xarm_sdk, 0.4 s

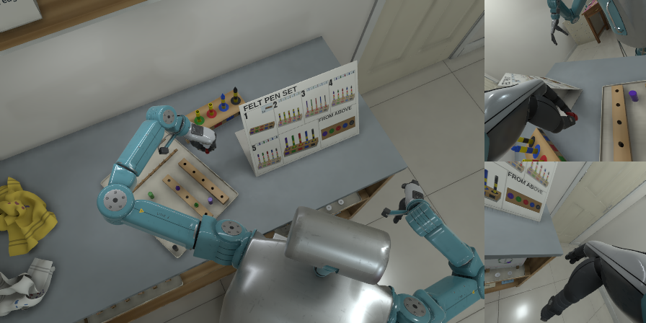R 463 -193 137, 0 0 -100, 100 0 0, 96, tips 15 -12 123, 21 106 124, 4 106 125. L 387 444 145, 2 -5 -100, -41 91 -6, 0, tips 15 -37 124, 16 -57 125, 7 -44 64. Base. Camera -74 121 1384, 35 15 -93, 40 -92 0
right.set_servo_cartesian([463.4, -192.8, 137.1, 179.9, -0.3, 90.1])
right.set_gripper_position(850)
right.move_thumb(15.0, -12.0, 123.1)
right.move_index(21.2, 105.6, 124.3)
right.move_middle(4.0, 106.3, 125.3)
left.set_servo_cartesian([387.3, 443.6, 145.3, -176.8, -0.4, -156.1])
left.set_gripper_position(0)
left.move_thumb(15.3, -37.1, 124.2)
left.move_index(16.4, -56.9, 125.0)
left.move_middle(6.6, -43.6, 64.1)
base.move(0.0, 0.0, 0.0)

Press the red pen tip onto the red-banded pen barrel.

right.set_servo_cartesian([463.4, -192.9, 137.0, 180.0, -0.3, 90.1])
left.set_servo_cartesian([481.6, 482.4, 161.6, -177.5, 0.1, -150.5])
left.move_thumb(16.3, -48.0, 120.3)
left.move_index(17.9, -47.1, 121.4)
left.move_middle(6.6, -44.6, 62.5)
